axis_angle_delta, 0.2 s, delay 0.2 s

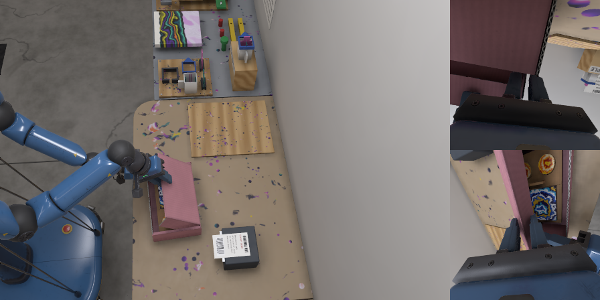R 571 8 162, 48 2 -88, -88 -2 -48, 23. L 559 101 94, 98 -1 -18, 1 100 0, 18. Base. Camera 610 -593 1372, 12 50 -86, 99 -12 7

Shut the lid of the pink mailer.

right position: 0.0 0.0 -0.1; rotation: 0.14 -0.03 -0.99 0.2; gripper: 2.1
left position: -2.8 0.0 0.6
base: 0.0 0.0 0.0
